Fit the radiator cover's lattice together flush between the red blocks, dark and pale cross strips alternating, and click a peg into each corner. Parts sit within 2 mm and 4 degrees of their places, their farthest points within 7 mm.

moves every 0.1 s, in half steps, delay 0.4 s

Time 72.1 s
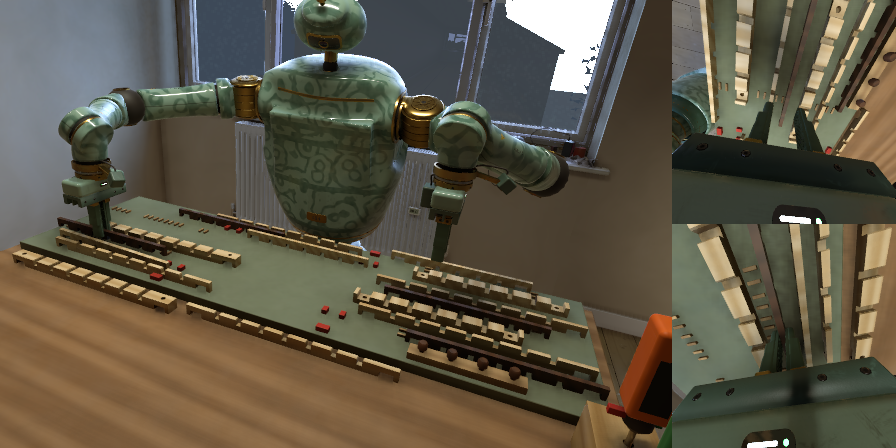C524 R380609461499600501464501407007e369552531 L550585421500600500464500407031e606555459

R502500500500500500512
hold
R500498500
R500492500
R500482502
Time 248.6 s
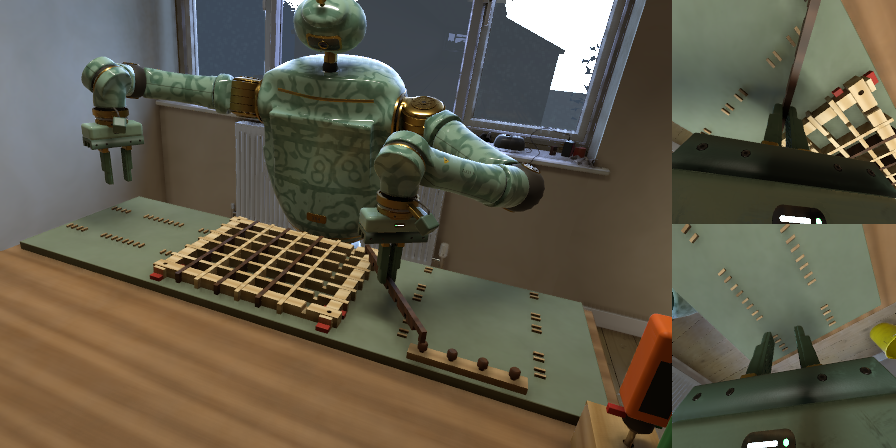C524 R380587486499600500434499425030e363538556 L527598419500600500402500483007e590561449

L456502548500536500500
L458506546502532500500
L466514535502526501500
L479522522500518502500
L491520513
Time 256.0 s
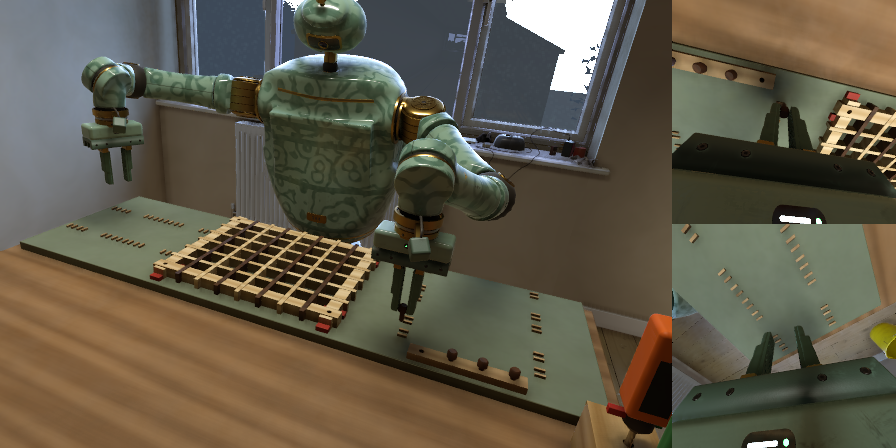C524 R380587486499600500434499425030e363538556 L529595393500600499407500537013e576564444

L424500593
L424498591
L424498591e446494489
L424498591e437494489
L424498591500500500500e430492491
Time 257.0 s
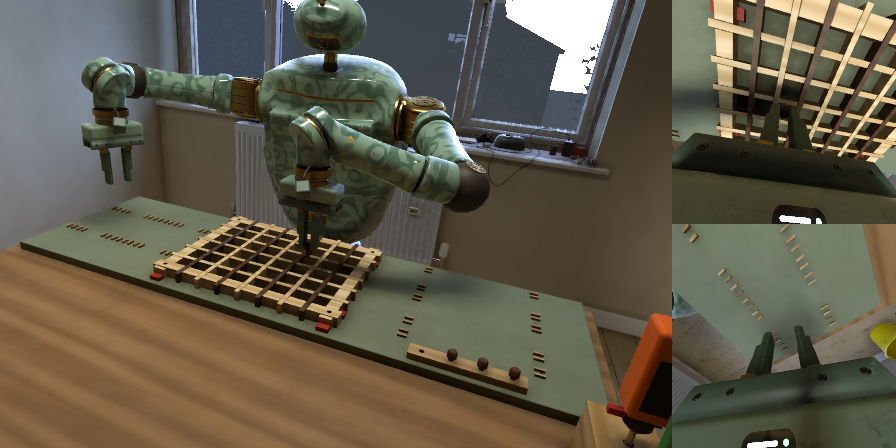C524 R380587486499600500434499425030e363538556 L490595440501600499407501537013e560559440

L426498591e406494521
L426498591e404498530
L425500589e406496536
L428504584e413498540
L436510576e426504541
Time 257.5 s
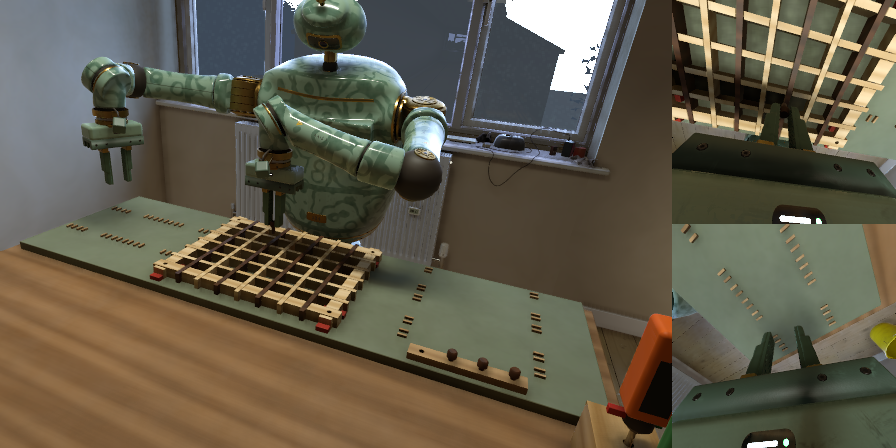C524 R380587486499600500434499425030e363538556 L471595463501600499407502537013e537555441

L456516554e449514533
L475520531
L491516513
L497506505
hold
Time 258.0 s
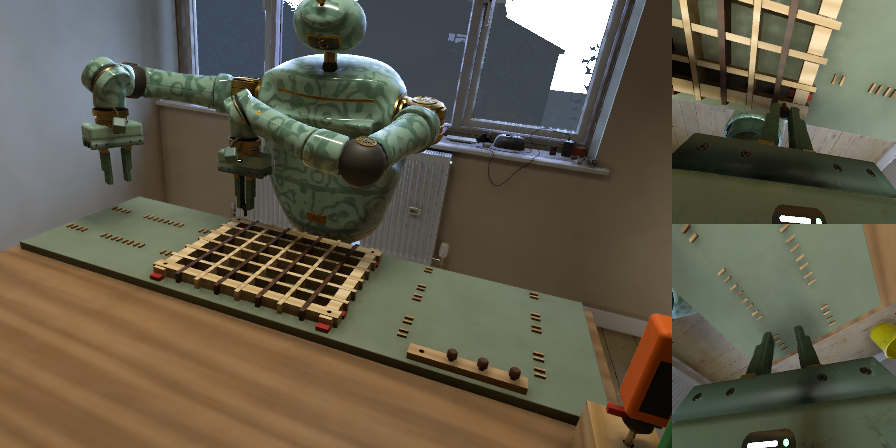C524 R380587486499600500434499425030e363538556 L452596486501600499407502537013e513554451

hold
hold
hold
L502500500
L501500498
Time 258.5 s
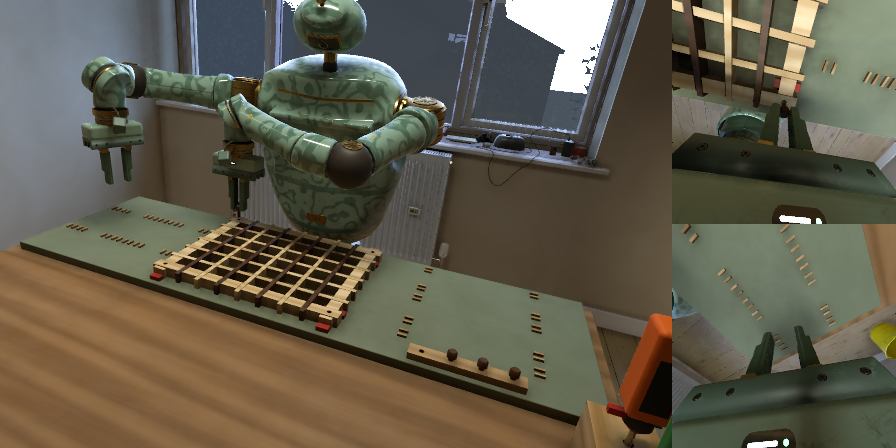C524 R380587486499600500434499425030e363538556 L448599490501600499407501537013e509557454

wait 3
L500500502
L502504501
L502508501
L500510500
L500510502
L500510502
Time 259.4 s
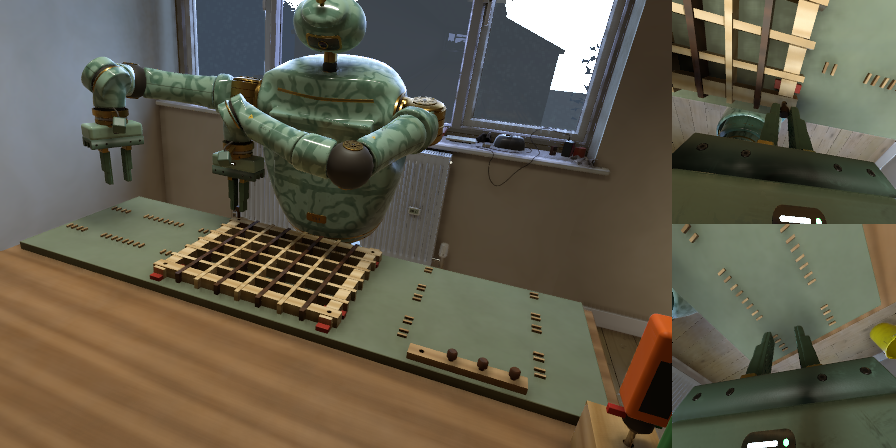C524 R380587486499600500434499425030e363538556 L448599489501600499407501537013e509557454

L502512501
L500512500
L500514500
hold
hold
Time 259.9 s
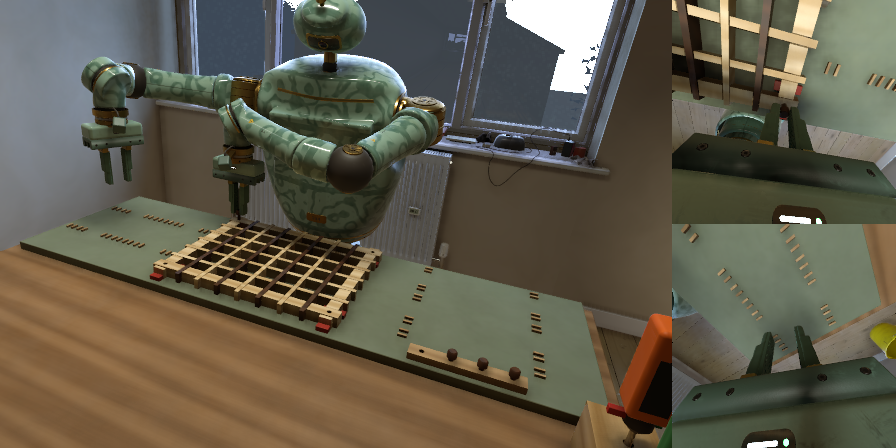C524 R380587486499600500434499425030e363538556 L448602490501600499407501537013e509559454

hold
L502508500
L502512500
L500516500
L500518500
L500520500
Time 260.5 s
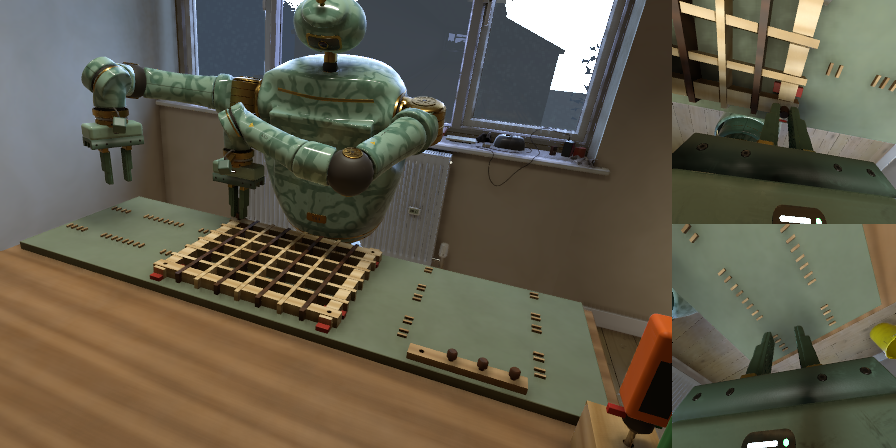C524 R380587486499600500434499425030e363538556 L448604490501600499407501537013e510561454

L502522500
L502520500
hold
hold
L502512500
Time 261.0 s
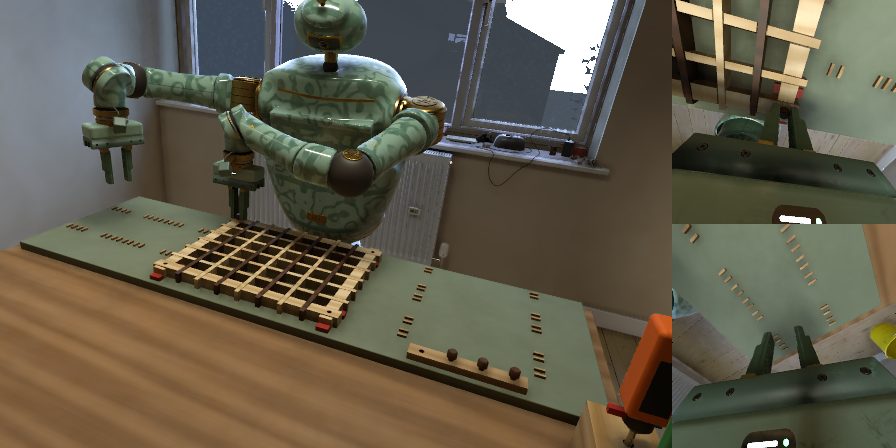C524 R380587487499600500434499425030e363538556 L448605489500600499407501537014e510562454

L502506500500500500511
L502504500
hold
L502502500
L502500500
L502492500
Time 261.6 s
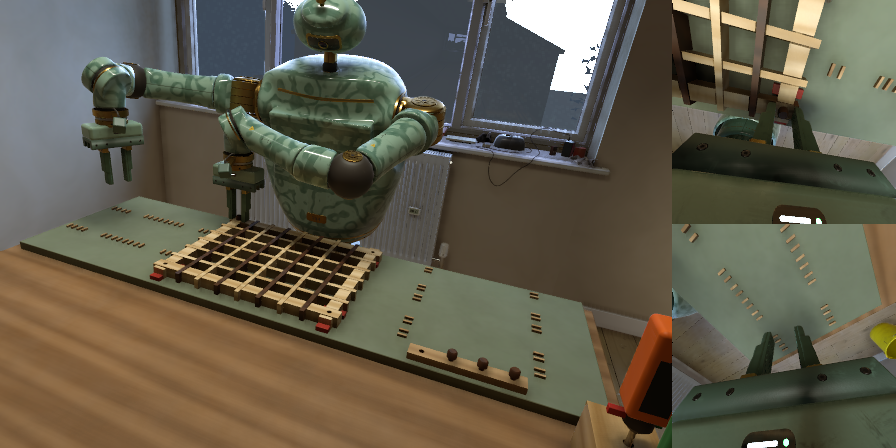C524 R380587487499600500434499425030e363539556 L448605490500600499407501537024e510562454

L502480500
L500466502
L500458502500500500506e495470497
L500462502e496474499
L500472502e498480499
L500486500e498488499
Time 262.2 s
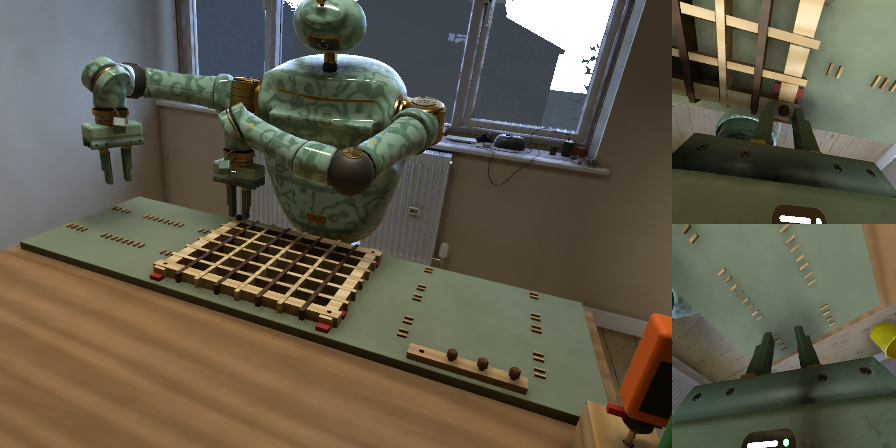C524 R380587486499600500434499425030e363538556 L448603489500600499407501537025e510561454

L502494500e500496500
hold
hold
hold
hold
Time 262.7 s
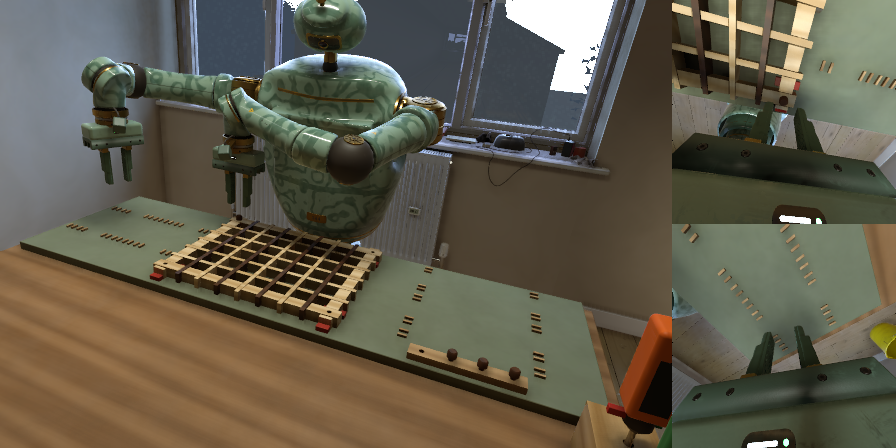C524 R380587486499600500434499425030e363538556 L448596490500600499407501537031e509555453

B500504500
B500517499
B500533499
B500544499
B500546499
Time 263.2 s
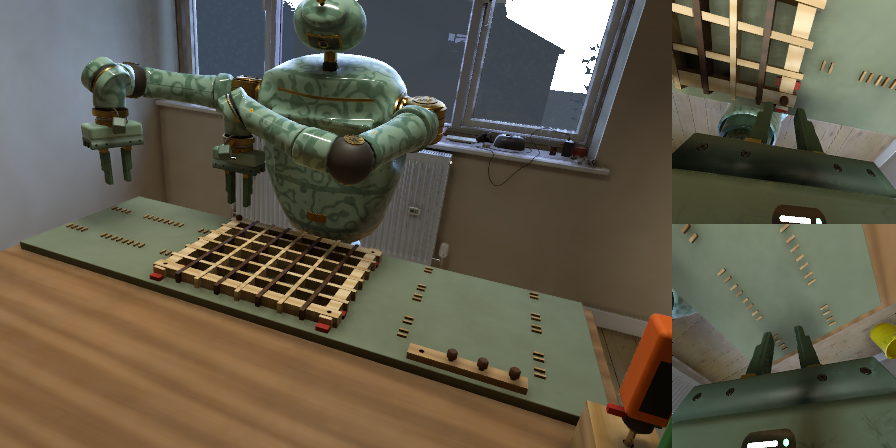C524 R380587486499600500434499425030e363538556 L449596489500600499407501537031e509554453

B500538499
L497500503 B500523499
hold
hold
hold
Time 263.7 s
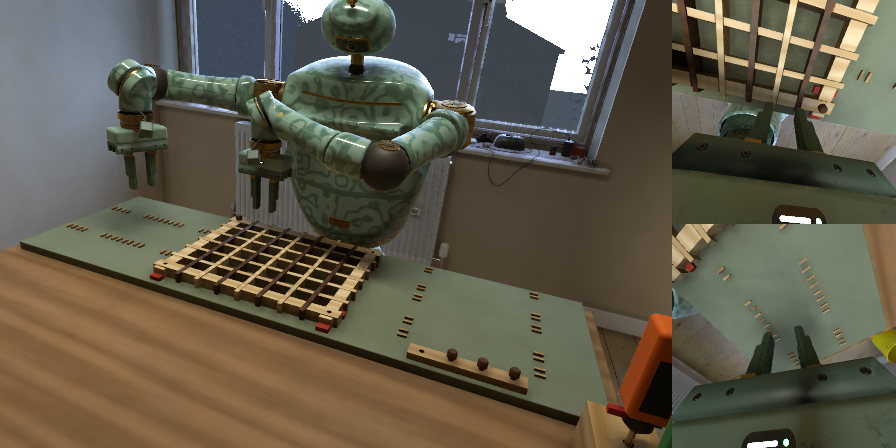C524 R398587480499600500433499426030e379538551 L466596483500600499407501537031e524554447

hold
hold
hold
hold
L514498488500494500500
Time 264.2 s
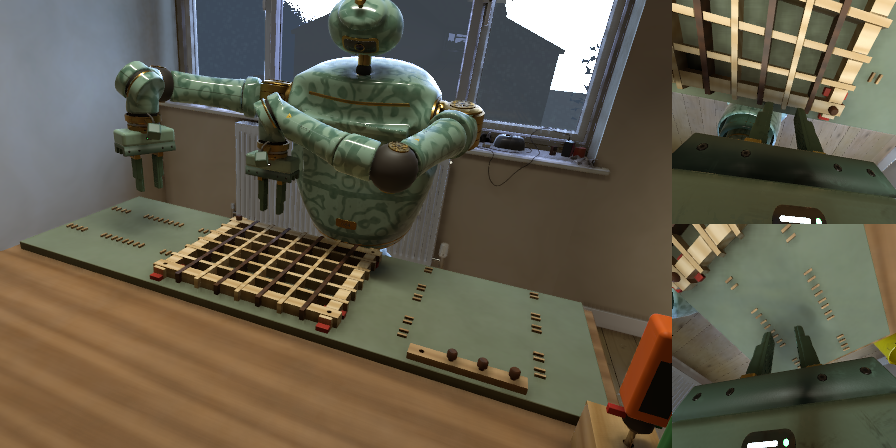C524 R400587479499600500433499426030e384538549 L469596482500600499407501537031e529555445

L528498472500488500500
L547500449500480500500
L561500433500474500500
L573500422500468500500
L576498417500466500500e594500464
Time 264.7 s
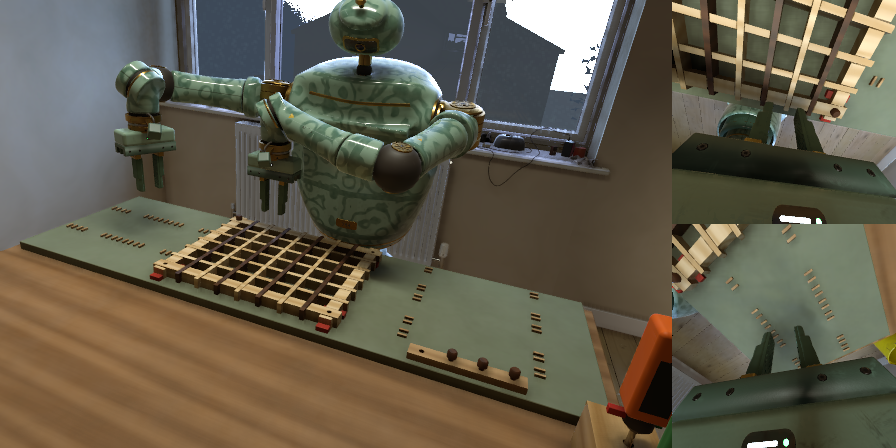C524 R401587479499600500433499426030e384538549 L471595480500600499406501535031e530554445

L578498416500466498500
L580500416500466498500
L579500414500464498500
L579498414500464500500
L579498414500466500500e594502497
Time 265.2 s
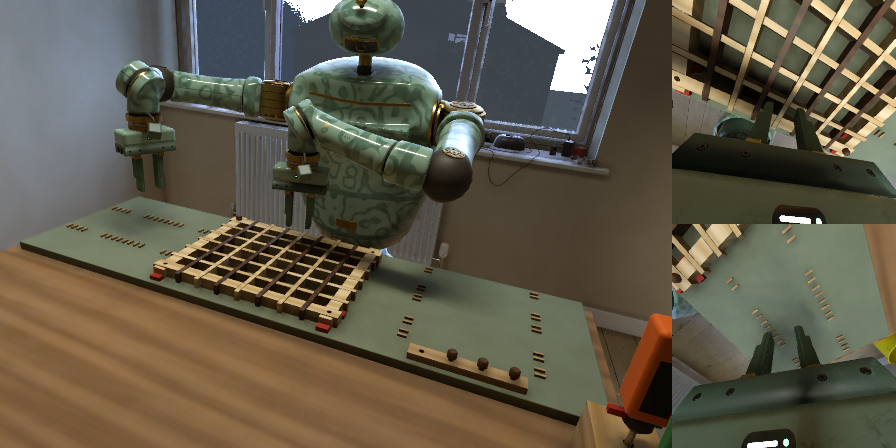C524 R401587479499600500433499426030e384538549 L488595461500600499400500509031e551553434

L579500414500466498500e587504502
L577500414500464498500
L578498416500464500500
L578498416500466500500
L577500414500466498500
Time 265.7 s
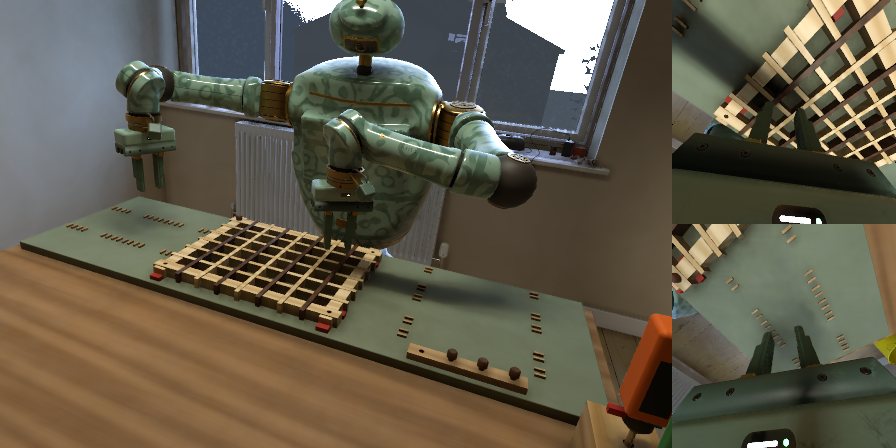C524 R401587479499600500433499426030e384538549 L508595439500600499403499478031e577552430

L577500414500466498500
L577498414500466498500
L580498416498464500500
L578498416498464500500
L577500414500466500500
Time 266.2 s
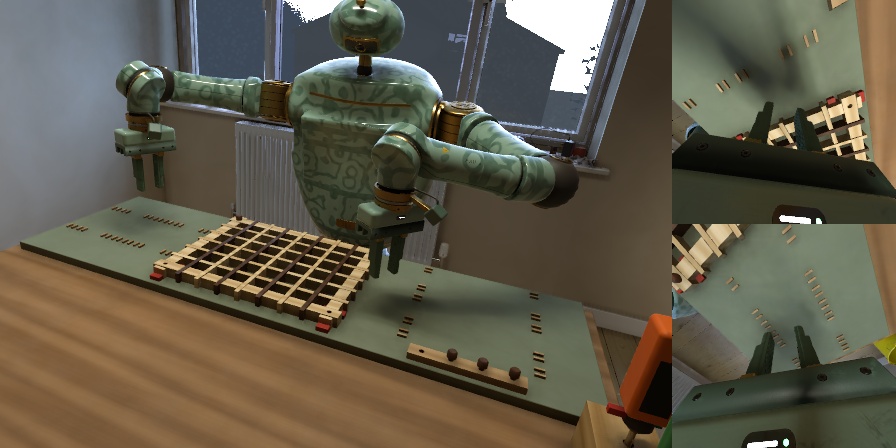C524 R401587479499600500433499426030e384538549 L529595416500600500415500448031e597552433

L577500414500466498500
L577500414498466499500
L576500417498466499500
L572504420498466500500
L564512426498470500500
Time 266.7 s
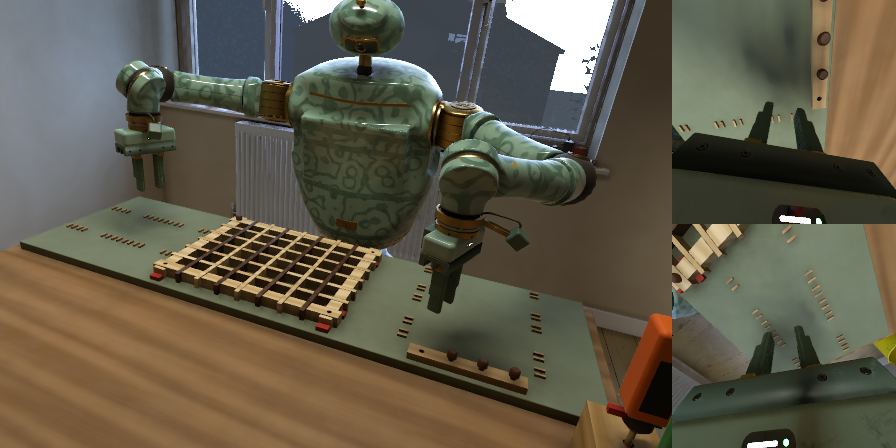C524 R401587479499600500433499426030e384538549 L549595393499600501435500424031e606551437

L545520449498480499500
L522524474498490499500
L508518490498496499500
hold
hold
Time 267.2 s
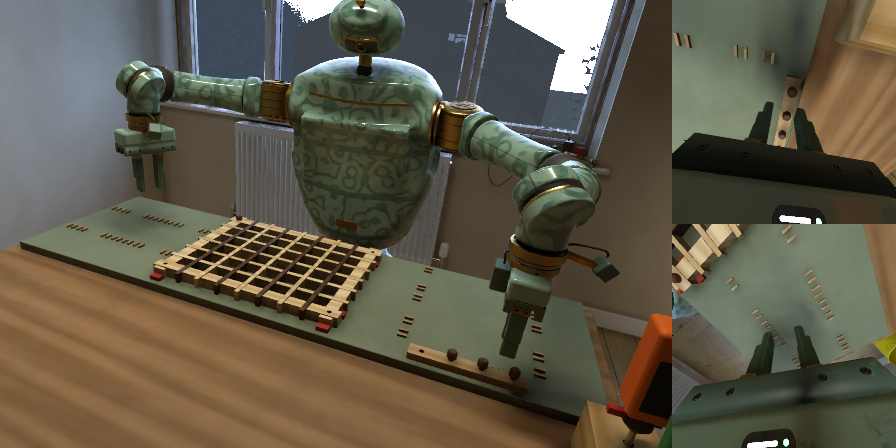C524 R401587479499600500433499426030e384538549 L568597373499600500460500408031e604551436

L498498500500500500500
hold
hold
hold
hold
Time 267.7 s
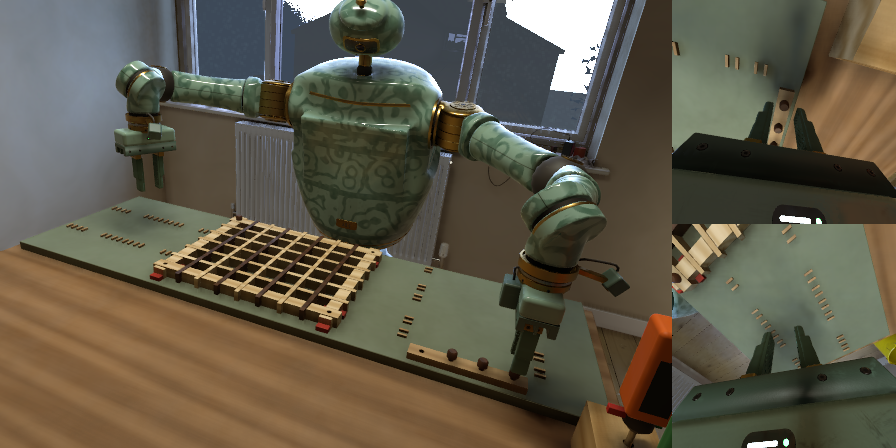C524 R401587479499600500433499426030e384538549 L570600370500600499463499407031e602552435

L500498502
hold
L500498502
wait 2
L500510502
L500520502
L500524500
L500520500
L500510500
L500502502
